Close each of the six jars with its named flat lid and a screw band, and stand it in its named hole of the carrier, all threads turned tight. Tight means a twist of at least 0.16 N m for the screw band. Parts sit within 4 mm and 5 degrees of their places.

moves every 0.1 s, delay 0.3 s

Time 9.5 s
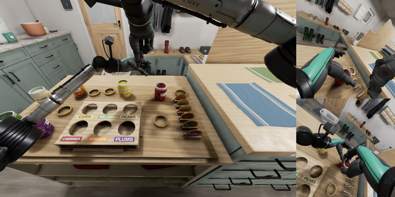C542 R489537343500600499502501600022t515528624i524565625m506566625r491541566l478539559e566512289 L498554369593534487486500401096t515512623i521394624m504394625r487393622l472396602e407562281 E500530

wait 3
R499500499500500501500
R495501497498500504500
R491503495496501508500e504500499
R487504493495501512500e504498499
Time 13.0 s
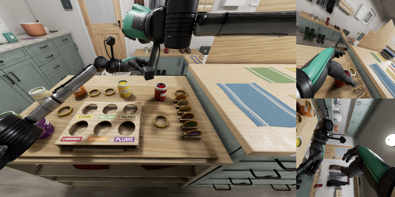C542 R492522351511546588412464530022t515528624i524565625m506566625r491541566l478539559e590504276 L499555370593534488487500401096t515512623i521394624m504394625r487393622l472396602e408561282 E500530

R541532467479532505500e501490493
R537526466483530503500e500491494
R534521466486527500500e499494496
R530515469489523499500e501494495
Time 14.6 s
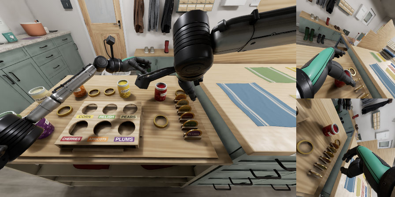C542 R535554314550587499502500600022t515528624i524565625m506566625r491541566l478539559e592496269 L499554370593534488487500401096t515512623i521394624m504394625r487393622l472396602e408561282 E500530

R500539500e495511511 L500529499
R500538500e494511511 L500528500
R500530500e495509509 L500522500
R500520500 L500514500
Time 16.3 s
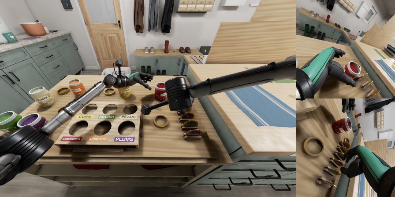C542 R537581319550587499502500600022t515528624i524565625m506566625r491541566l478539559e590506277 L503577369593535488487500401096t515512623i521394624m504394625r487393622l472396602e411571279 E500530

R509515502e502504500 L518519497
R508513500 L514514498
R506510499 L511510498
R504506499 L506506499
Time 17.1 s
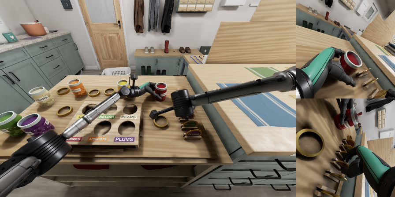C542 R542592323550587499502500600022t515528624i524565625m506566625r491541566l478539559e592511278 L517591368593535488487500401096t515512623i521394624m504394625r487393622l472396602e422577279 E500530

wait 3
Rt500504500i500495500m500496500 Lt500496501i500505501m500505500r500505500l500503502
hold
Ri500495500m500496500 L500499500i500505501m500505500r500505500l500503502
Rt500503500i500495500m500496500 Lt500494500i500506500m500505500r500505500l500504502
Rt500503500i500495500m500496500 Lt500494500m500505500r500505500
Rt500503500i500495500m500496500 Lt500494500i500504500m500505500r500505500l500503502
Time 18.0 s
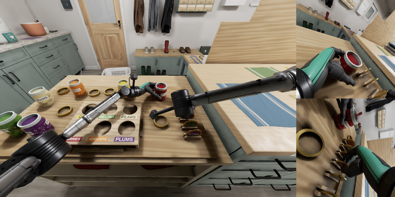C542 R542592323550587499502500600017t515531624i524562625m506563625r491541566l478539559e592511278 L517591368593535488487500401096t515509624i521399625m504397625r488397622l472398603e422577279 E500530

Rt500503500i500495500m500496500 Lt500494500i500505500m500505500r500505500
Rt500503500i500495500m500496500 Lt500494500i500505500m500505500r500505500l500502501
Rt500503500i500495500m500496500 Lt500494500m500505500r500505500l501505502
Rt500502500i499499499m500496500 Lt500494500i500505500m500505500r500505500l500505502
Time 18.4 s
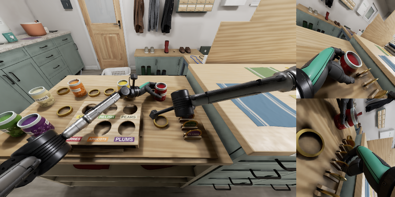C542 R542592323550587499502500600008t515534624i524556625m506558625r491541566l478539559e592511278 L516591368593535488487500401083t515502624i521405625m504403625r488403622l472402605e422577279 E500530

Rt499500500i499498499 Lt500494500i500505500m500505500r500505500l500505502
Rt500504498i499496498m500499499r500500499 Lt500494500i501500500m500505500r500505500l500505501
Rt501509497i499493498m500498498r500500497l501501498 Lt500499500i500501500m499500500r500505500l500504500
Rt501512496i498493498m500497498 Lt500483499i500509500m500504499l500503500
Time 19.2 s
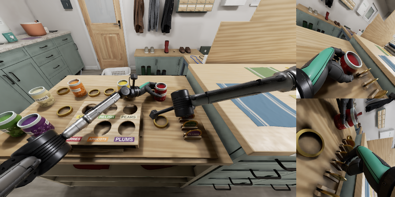C542 R542592323550587499502500600001t515537624i524552626m506553624r491541564l479540558e592511278 L517591368593535488487500401068t515494624i521411625m504411625r488413622l473414609e422577279 E500530

R490482499l500500498 L499480500t503455488
R485473498 L500470500
R482465499499502501500r500501497l500501498 L500460499i500526497
R483459501498506504500e491484498 L500454498
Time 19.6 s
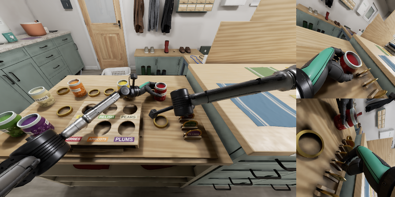C542 R542591323550587499502500600000t515537624i524552626m506553625r490540561l479540555e592511278 L516590368593535488487500401065t515491624i521412625m504411625r487413622l472414609e421576279 E500530

R488456503497513509500e496485495 L499452493500499500500
R495456506495520515500t502510497i498494498m500496498r500501498l500501498e505490492 L498455485500498500500
R502458507494525519500e509495491 L497462473500498500500
R506460507493527520500e510498492 L497473460500497499500
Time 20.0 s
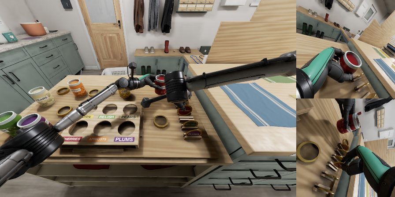C542 R535578323548588496505501600000t515537624i524552625m506553625r490541558l478541553e589506278 L516575368593535488487500401065t515491624i521412625m503411625r487413622l472417609e417569282 E500530

R507461506493527520500r500501499e509499493 L496484451500496499500
R507461506493527520500e508498493 L496491448500496499500
R507462505493527520500e507497493 L496495451500496500500
R508463505493528520500 L497497457500497500500
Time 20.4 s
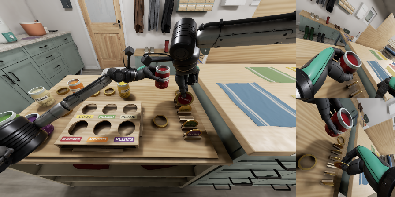C542 R534561326521595478536514592000t515537624i524552626m507553625r490542556l478542551e591503274 L515560357593535491491500400065t515491624i521412625m503411625r487413622l472417609e407564280 E500530

R508464505493528520500 L498497466500498499500
R507466505493527520500 L499498476
R503470504493527520500 L499499486
R499477503493527520500 L499499494500500500500
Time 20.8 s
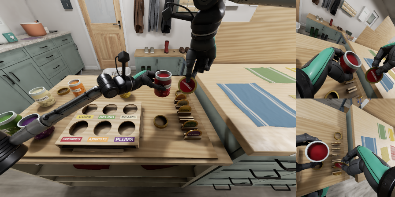C542 R535545328482593468561536570000t515537624i524552626m507553625r490543556l478542551e594502272 L513558338594535498497501400065t515491624i521412625m503411625r487413622l472417609e399568272 E500530

R493486501493527520500e509504494
R489494500493527520500e511506493
R485500499493525519500e512508493
R483506499494522517500
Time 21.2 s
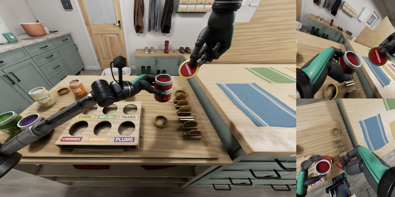C542 R535532330445579474569561539000t515537624i524552626m507553625r490543556l478542551e597503270 L513558331594534499498500400065t515491624i521412625m503411625r487413622l472417609e396570268 E500530

R484508499496517513500
R487508498497512509500
R492505499498507505500
R497502499499503502500 Lt502456488
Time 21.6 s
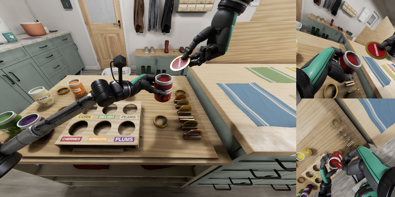C542 R528531331420559493559580508000t515537624i524552626m507553625r490543556l478542551e601506267 L513557331594534499498500400065t515491624i521412625m503411625r487413622l472417609e396570268 E500530

R500500499500501501500
hold
hold
hold
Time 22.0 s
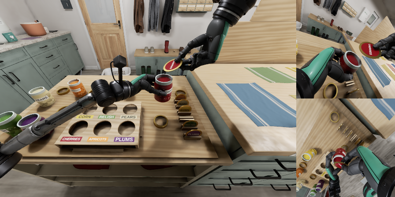C542 R524533331415552501552585499000t515537624i524552626m507553625r490543556l478542551e603508266 L513558331594535499498500400065t515491624i521412625m503411625r487413622l472417609e396570268 E500530

hold
L500499499
hold
Rt503510497i499495498m499495497
L500499499
hold
R499500500
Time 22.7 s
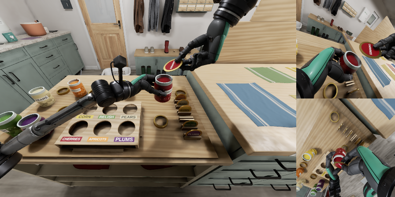C542 R524533331414552501552586499000t515537624i524552626m507553625r490543556l478542551e604508266 L513558331594534499498500400065t514491624i521412625m503411625r487413622l472417609e397570268 E500530

R496502500500500499500 Lt504456488
R493506500499501498500
R489509500498502497500
R487511500498502496500t501510497m500497499
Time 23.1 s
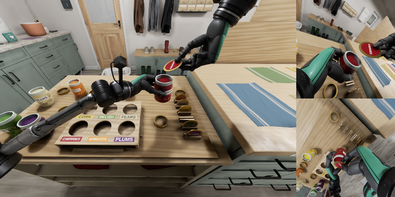C542 R524533331414552501552586499000t516537624i524552626m506553624r490543556l478542551e603508266 L513558331594534499498500400065t514491624i521412625m503411625r487413622l472417609e397570268 E500530

R487511500498501496500
R488511500499501497500
R492509500499501498500
R496507499
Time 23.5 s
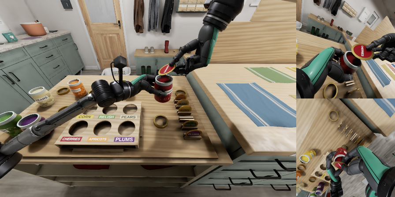C542 R520537331417556502556583496000t517537624i524552626m506553624r490543556l478542551e601508269 L513558331594534499498500400065t514491624i521412625m503411625r487413622l472417609e397570268 E500530

R499504499
hold
Lt505456488
hold
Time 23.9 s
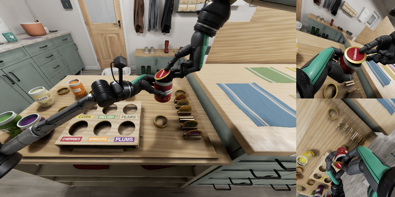C542 R517541331418558501558581494000t517537624i524552626m506553625r490543556l478542551e598508271 L513558331594534499498500400065t514491624i521412625m503411625r487413622l472417609e397570268 E500530

Rt500510496
hold
hold
R501498499
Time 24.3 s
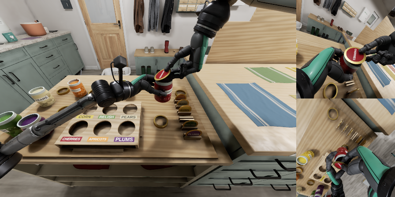C542 R517541331418558502558582494000t517537624i524552626m506553625r490543556l478542551e599508271 L513558331594534499498500400065t515491624i521412625m503411625r487413622l472417609e397570268 E500530

hold
R500499499
hold
hold
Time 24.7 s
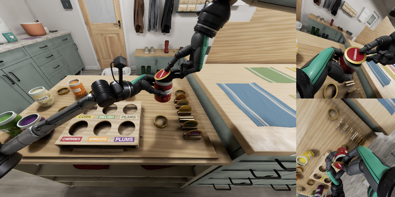C542 R517541331418558502558582494000t516537624i524552626m506553625r490543556l478542551e599508271 L513558331594534499498500400065t515491624i521412625m503411625r487413622l472417609e397570268 E500530

Rt500505499i499498499m500498499
R500500500t500500501i500499500m500499500
R501501500t500499500i500501500m500501500
Rt500499500i500502500m500502500
R501500499t500498499i500503500m500503500
R501500499t500497500i500503500m500503500
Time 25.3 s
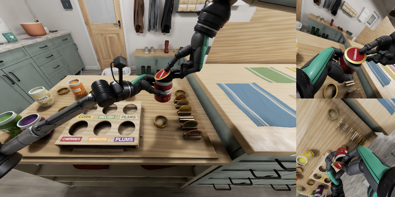C542 R517541331418558502558582494002t516536624i524553626m506553625r490543556l478542551e599508271 L513558331594534499498500400065t515491624i521412625m503411625r487413622l472417609e397570268 E500530

R504501499t500497500i500504500m500504500r500500501l500500501
R506502499i500506499m500504500r500500503l501498503
R507502499t499500500r500499504l501497504
R508502499r500498507l500499503
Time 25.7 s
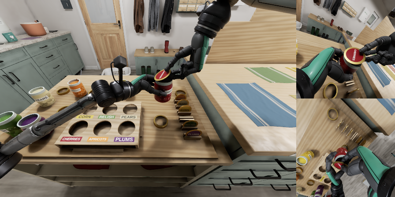C542 R517542331418558502558582494007t516534624i524555626m506556625r490543556l478542551e599508271 L513558331594534499498500400065t515491624i521412625m503411625r487413622l472417609e397570268 E500530

R509503499r500499504l500499502
R510503499m500501500r500500504l500500502
R511500499r500500502e505500495
R512497499l500500502e504498495
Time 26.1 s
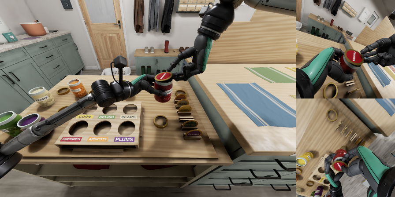C542 R520543331418558502557582494013t515533624i524561625m506560625r490541560l478540555e601509270 L513558331594534499498500400065t515491624i521412625m503411625r487413622l472417609e397570268 E500530

R508497499r500500502
Rr500500502l500500502
hold
Rr500499501l501500502
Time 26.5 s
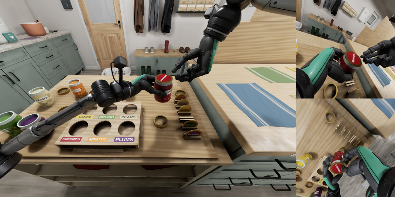C542 R525543331418558502557582494013t515533624i524561625m506561625r490541564l478539557e603510268 L513558331594534499498500400065t515491624i521412625m503411625r487413622l472417609e397570268 E500530

R501499500t500496500i499504500m500504500 L500498499500500501500
R504496500502497499500t500490500i499509500m500509500 L500495499499500503500
R508494500504493498500t500485500i500514500m500514500 L500493499499500505500
R513491502507486497500t500482500i500517500m500517500 L499494499e499491505
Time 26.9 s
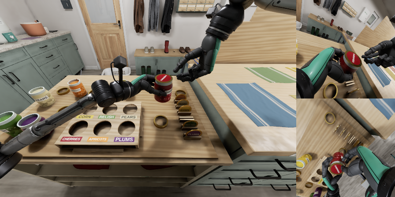C542 R526543331418558502558582494013t515533624i524561625m506561625r490540566l479539559e603510267 L513558331594535499498500400065t515491624i521412625m503411625r487413622l472417609e397570268 E500530

R516491505510481496500t500482500i500518500m500518500 Le498494502
R517496512513476495500t500481500i500518500m500518500
R516504519515472494500t500482500i500516500m500518500 Lt503456488m502515498
R514512525515470493500t500487500i500512500
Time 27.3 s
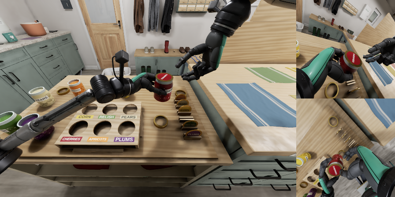C542 R530540332420560494560580508046t515517624i524578625m506577625r490540566l479539559e604510267 L513557331592539498498499400065t515491624i521412625m503411625r487413622l472417609e397567270 E500530

R511518529516469493500m500507500
R509520531516469493500e491506512
R509521531516469493500e492506510
R510520530516470494500e493508510 L500498499
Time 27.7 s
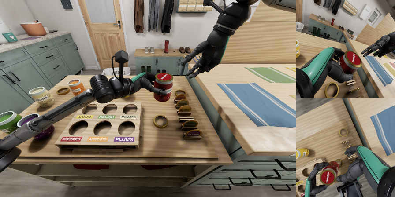C542 R537543340432569477555569547086t515496624i524597625m506597625r490540566l479539559e603511268 L513556331592539498498499400065t515491624i521412625m504411625r487413622l472417609e396567270 E500530

R509520530517470494500
R510520530517470494500
R509521530517469493500
R509521529517469493500
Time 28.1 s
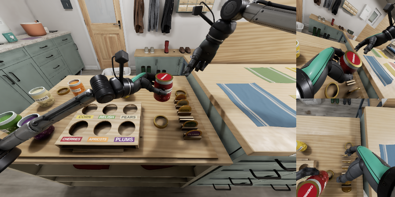C542 R541552352451581468531551580088t515495624i524598625m506598625r490540566l479539559e600515273 L513556331592539498498499400065t515491624i521412625m504411625r487413622l472417609e396567270 E500530

R508521529517470494500
R509522527516470494500
R508524524516469494500e492513507
R506526519516469494500e495515505
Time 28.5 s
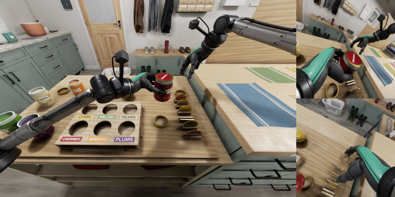C542 R546561364473592470494529596088t515495624i524598625m506598625r490540566l479539559e596520278 L513556331592539498498499400065t515491624i521412625m504411625r487413622l472417609e396567270 E500530

R504527514516470494500e498518503
R503528508515474494500e502519501
R502524504513478495500e504515498
R501519500509483497500
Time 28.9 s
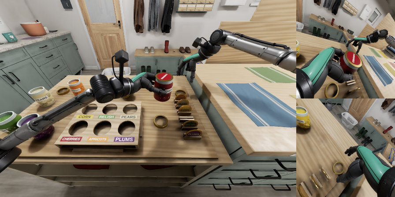C542 R550572374491598484454510588088t515495624i524598625m506598625r490540566l479539559e593526281 L513556331592539498498499400065t515491624i521412625m504411625r487413622l472417609e396567270 E500530

R500513499506489498500
R500506499503495499500
hold
hold
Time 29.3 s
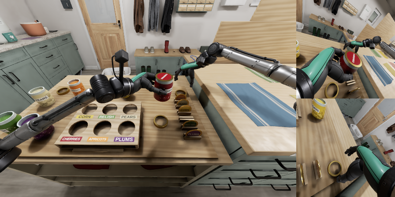C542 R551581376499600498431501572088t515495624i524598625m506598625r490540566l479539559e593533282 L513556331592539498498499400065t515491624i521412625m504411625r487413622l472417609e396567270 E500530

R499499499500500500500
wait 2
R501507499
R501515499
R502525498500499500500
R502531498 Lm500514498r501507499
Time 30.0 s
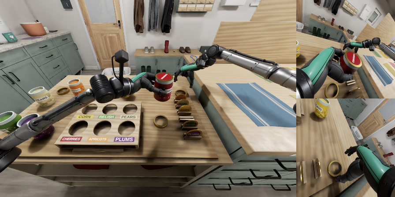C542 R551583376500600500429500570088t515495624i524598625m506598625r490540566l479539559e594534281 L513556331592539498498499400065t515491624i521412625m504411625r487413622l472417609e396567270 E500530

R502530498
R501524499
R500518499
R500515499
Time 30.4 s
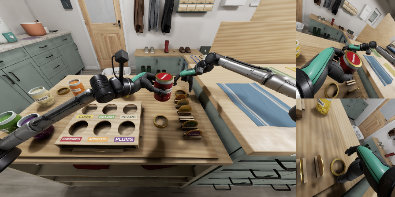C542 R551592376500600500428500570088t515495624i524598625m506598625r490540566l479539559e594538281 L513556331592539498498499400065t515491624i521412625m504411625r487413622l472417609e396567270 E500530

R500508499
hold
hold
Rt500503500i500496500m500497500
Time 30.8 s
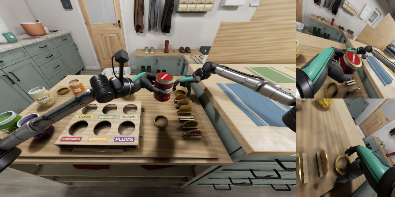C542 R552601376500600500428500570088t515495624i524598625m506598625r490540566l479539559e594542281 L513556331592539498498499400065t515491624i521412625m504411625r487413621l472417609e396567270 E500530

Rt500505500i500494500m500495500
Rt500505500i500494500m500495500
Rt500505500i500494500m500495500
Rt500505500i500494500m500495500
Rt500505500i500494500m500495500
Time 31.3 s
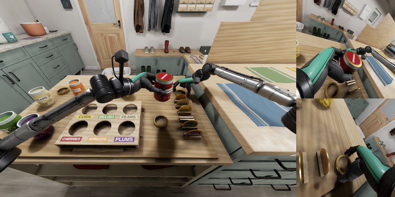C542 R552601376500600500428500570081t515499624i524594625m506595625r490540566l479539559e594543281 L513556331592539498498499400065t515491624i521412625m504411625r487413621l472417609e396567270 E500530

Rt500505500i500494500m500495500
Rt500501500i500498500m500495500
Rt500499500m500495500
Rt500503500i500498500m500499500
Rt500510500i500495500m500498500r500500498l500500499
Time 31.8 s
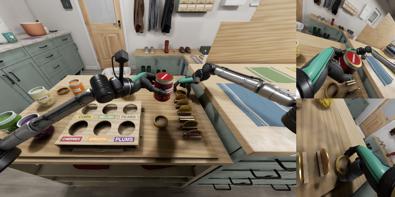C542 R552601376500600500428500570068t515504624i524587625m506588625r490540566l479539559e594543281 L513556331592539498498499400065t515491624i521412625m504411625r487413621l472417609e396567270 E500530

Rt501516500i499493500m500496499r500500497l500500497
Rt501517500i499492500m500494499 Lt504456488
R499493500t501517500i499490500m500492499r500500497
R499485499r500500497l501501498e501490501
R499473498500497500500l501501498
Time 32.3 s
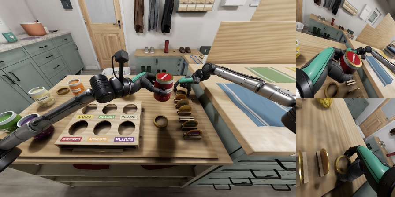C542 R552601376500600500428500570066t515505624i524586625m506587625r490540564l479539558e594543281 L513556331592539498498499400065t515491624i521412625m504411625r487413621l472417609e396567270 E500530

R499464497500494500500r500500497l501501498
R496454495500487499500r500500497l500500498
R493446493500480498500
R491441490500475498500i499491500r500501497l500500498
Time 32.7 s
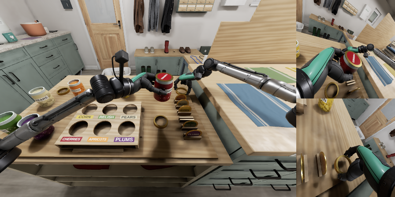C542 R551594375500600500426500568066t515505625i524585625m506586625r491540561l479540555e594540281 L513556331592539498498499400065t515491624i521412625m504411625r487413621l472417609e396567270 E500530

R490441488500473498500e479475513
R488442486499471498500e473472511
R485443482499471498500r499501499l500501499
R479447476499470498500
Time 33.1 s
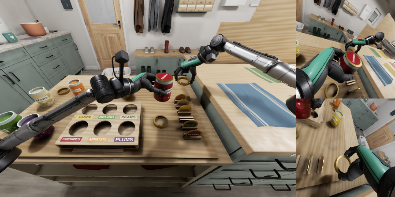C542 R549572372502600501410502544066t515505625i524585625m506586625r491540558l479540553e591533283 L513556331592539498498499400065t515491624i521412625m504411625r487413621l472417609e396567270 E500530

R475452471500470498500
R471458466500470498500r500501499l500501499
R468464463499471498500
R466472461499472498500e489487500
